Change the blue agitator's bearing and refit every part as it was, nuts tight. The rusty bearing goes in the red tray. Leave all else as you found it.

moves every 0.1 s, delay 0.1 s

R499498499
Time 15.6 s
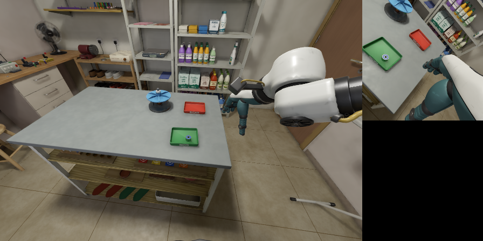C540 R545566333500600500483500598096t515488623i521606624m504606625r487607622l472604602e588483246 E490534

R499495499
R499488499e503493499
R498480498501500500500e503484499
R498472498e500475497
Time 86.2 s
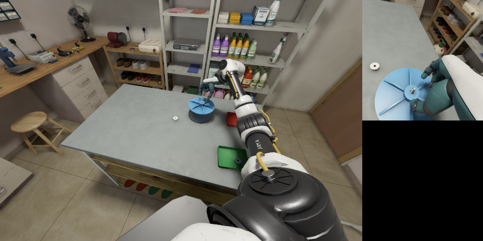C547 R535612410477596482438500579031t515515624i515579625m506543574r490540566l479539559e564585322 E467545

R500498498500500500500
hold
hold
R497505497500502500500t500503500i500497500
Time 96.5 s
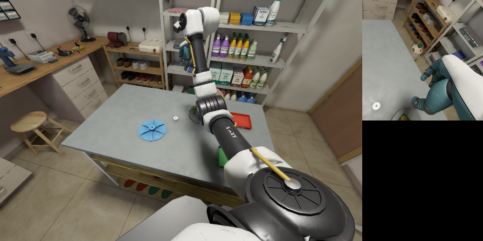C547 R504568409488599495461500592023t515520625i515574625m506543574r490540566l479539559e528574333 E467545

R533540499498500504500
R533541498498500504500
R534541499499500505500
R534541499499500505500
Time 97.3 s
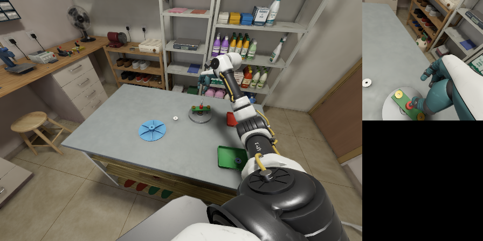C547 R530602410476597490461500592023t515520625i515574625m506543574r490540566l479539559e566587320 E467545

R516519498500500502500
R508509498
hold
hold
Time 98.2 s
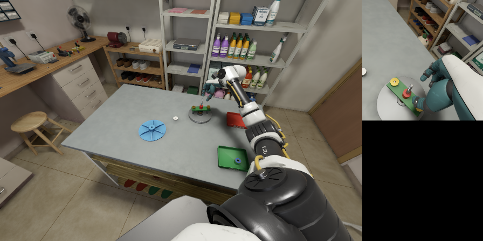C547 R537614410473596489461500592019t515523625i515571626m506543574r490540566l479539559e573588316 E467545

R491530495t500501500i500498500
R494528496i500499500
R497521498
R499514498
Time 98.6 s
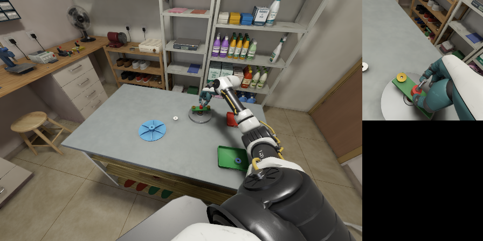C547 R533626408473596489461500592015t515526624i515568626m506543574r490540566l479539559e570594313 E467545

R499506498
R499501498
hold
hold
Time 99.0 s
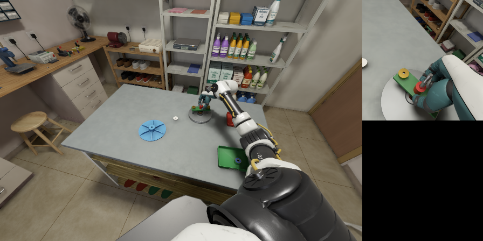C547 R533631408473596489461500592016t515525625i515569625m506543574r490540566l479539559e569595313 E467545

hold
Rt500506500i500495500
hold
Ri500495500
Rt500505500i500495500
Rt500500499i500495500
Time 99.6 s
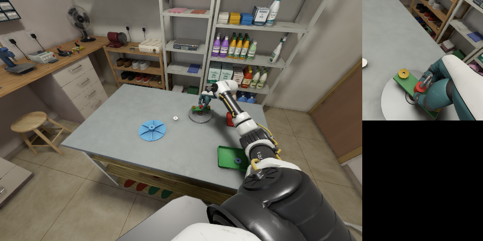C547 R533631408473596489461500592009t515529625i516564626m506543574r490540566l479539559e569595313 E467545

Rt500502499i500498499
Rt501507498i501494498r500500499
Rt501513497i501491497m500500497r500500497l501500498
Rt501515496i502488496
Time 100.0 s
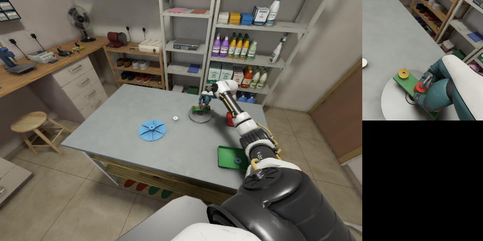C547 R533631408473596489461500592008t515530624i515562625m506544574r490540566l479539559e569595313 E467545

Rm500500497r500500497l501500497
R500496499m500500497r500500497
R500487499m500500497r500500497l501500497
R500475499m500500497r500500497
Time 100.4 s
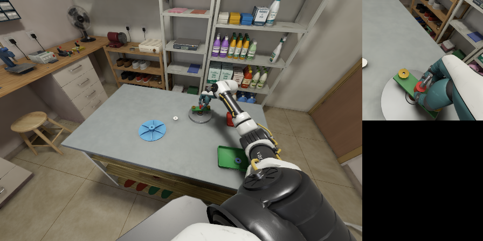C547 R533630408473596489461500592006t515531624i516561625m507544570r490540562l479539556e569595313 E467545

R499459499
R498449498m500500497r500501497l500500498
R492444498
R483447498
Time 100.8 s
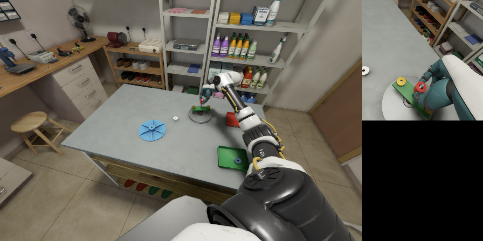C547 R533617408473596489461500592006t515531624i516561625m507544567r491540559l479539554e571591315 E467545

R465465497m500500497r499501499l500501499
R450485496
R441501496
R441507496m500501499r500501499l500501499
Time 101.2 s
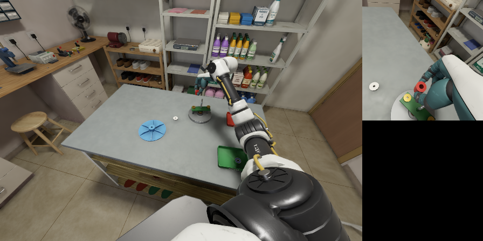C547 R520603408473596489461500592006t515531624i516561625m507544564r490541557l479540552e561591320 E467545

R445518495
R449526495
R455535496t502513496r500502499l500501499
R458540496
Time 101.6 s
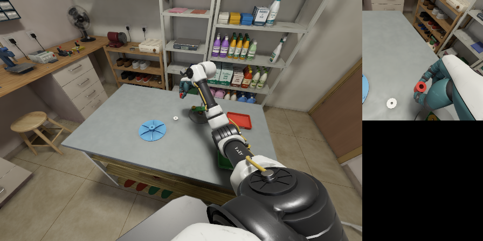C547 R499610406473596488461500592007t515531624i516562625m507545563r490542556l478541551e542598320 E467545

R461543496
R461543496
R465541497
R471539497
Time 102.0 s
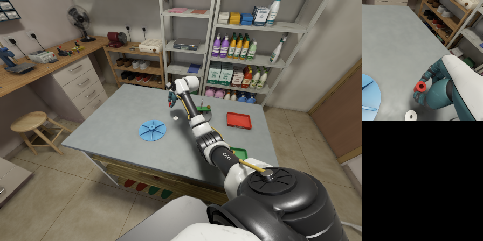C547 R482627405473596488461500592007t515531624i516562625m507545563r490543556l478542551e527604315 E467545

R482536497
R493532498500501500500
R499523499
R500514499
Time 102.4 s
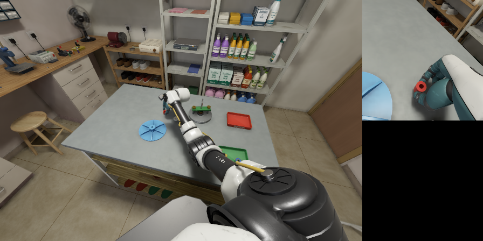C547 R474643405473596488461500592007t515531624i516562625m507545563r490543556l478542551e521606312 E467545

R500505498
hold
hold
R500499499
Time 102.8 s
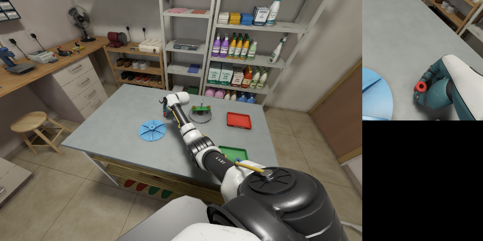C547 R474647405473596489461500592007t516531624i516562625m507545563r490543556l478542551e520607312 E467545

hold
R500499499500499500500t501506498i501494498
Rt499500500i500500501
R500499499500499499500t500498500i500502500
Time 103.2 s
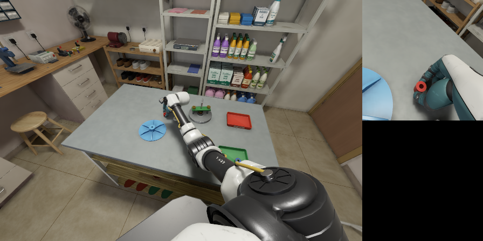C547 R474647405473596488461500592007t516531624i516562625m507545563r490543556l478542551e520607312 E467545

R500498498500500499500t500496500i500504500
R499497498500501500500t500490500i500510499m500500502r500499502l500499501
R499494499t500490500i500510500m500499507r500496504l501498505
R500488499t499494500i499507500m500499508r500499505l500499504
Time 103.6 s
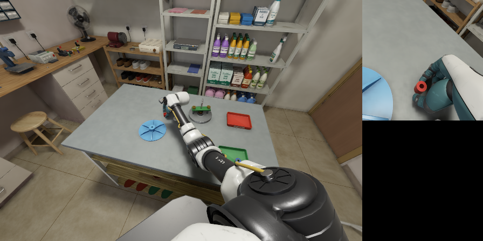C547 R474647405473596488461501592018t516524624i516569625m507545564r490543557l478541551e520607312 E467545

R500481499i499502500m500499507r500499503l501498504
R504476499500502498500m499500505r500501504l501499504
R511473499500505496500l501499504
R519476499500510493500m500500502r500501503
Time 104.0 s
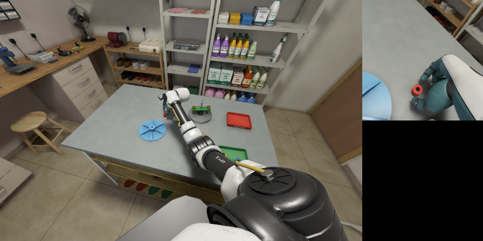C547 R475640405475596489463501593023t515520624i515574625m506543573r490541562l479539557e520606312 E467545

R525483499500513490500r500500502
R526488500500514489500m500500501l500500501
R527490500499515488500
R527490500499515488500r500499501
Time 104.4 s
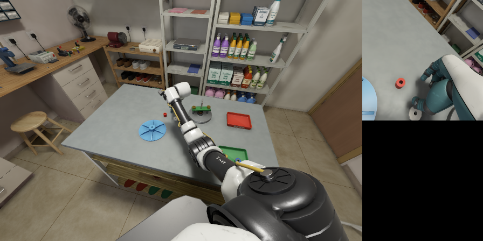C547 R485634406485599492480505598023t515520624i515574625m506543574r490541565l479539559e521607312 E467545

R526491500500515488500
R526490500500515489500
R527490500500515489500
R527490501499515488500r500500501
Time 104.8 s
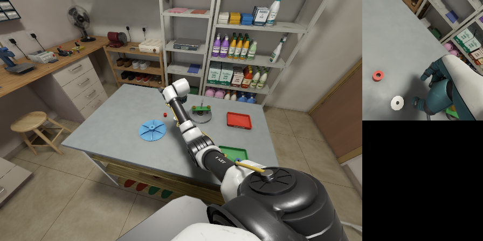C547 R497631406499600493503507600023t515520624i515574625m506543574r490541565l479539559e520606312 E467545

R527491500499515488500
R526490500500515488500
R527490501500515488500
R527491501500515488500
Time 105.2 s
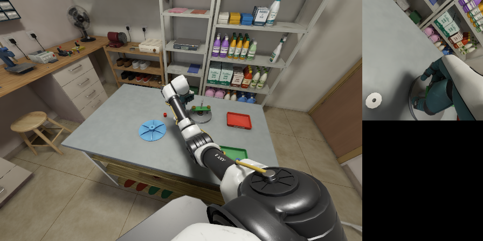C547 R509627407514599491525505597023t515520624i515574625m506543574r490540566l479539560e519604314 E467545

R526491500499514489500
R521492500500512491500
R516493500500509493500
R509496499500505495500
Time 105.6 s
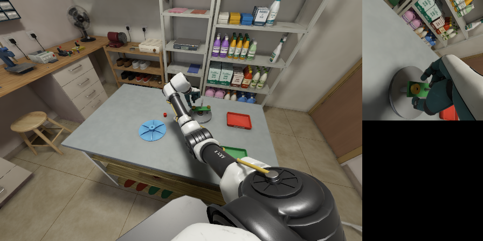C547 R519625407525596487543501590023t515520624i515574625m506543574r490540566l479539560e518600317 E467545

R504497499
hold
R500498499500500500500
R500498498
R500498498500501500500t500504500i500496500
R500500498500503500500i501496500r500500499
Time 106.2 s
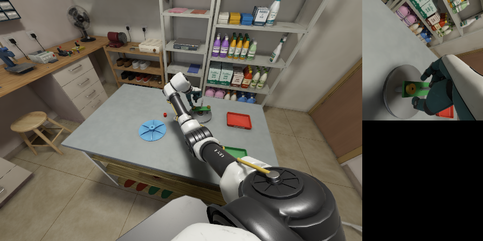C547 R521624408528595486546500589023t515520624i515574625m506543574r490540566l479539560e517599318 E467545

R500502499501507501500i500497500r499500500
R500504499501512501500t500503500i500497500r500500499
R501505499501516501500t500499500i499500500r500499500
R501506499501516501500t500504499i500495499m500500499r500500499
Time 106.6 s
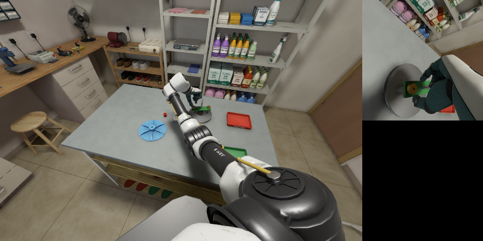C547 R521626408526595484554500584017t515524624i515570625m506543574r490540566l479539560e516597319 E467545

R502506499501515501500t500499500i499500500m500500501r500500501
R501507499501511501500i500500501
R501507499i500502501m500500501
R500504499500502500500
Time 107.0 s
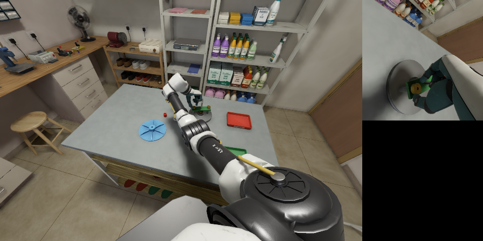C547 R521629408521596480570500572016t515525624i515569625m506543574r490540566l479539560e513592321 E467545

R500500498
hold
hold
hold
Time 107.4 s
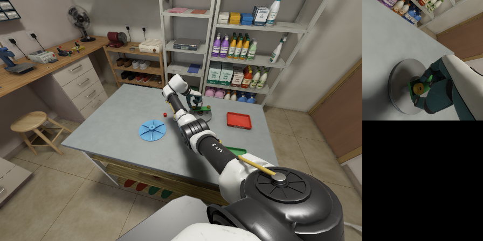C547 R521631408520596479571500570017t515524624i515570626m506543575r490540567l479539560e513592322 E467545

R500498499500499500500t500505500i500493499
R500498498500497499500
R499498498499495499500i500494500
R499498498499490499500t500499500i500496500
R499498498499480499500t500503499i500497499r500500499
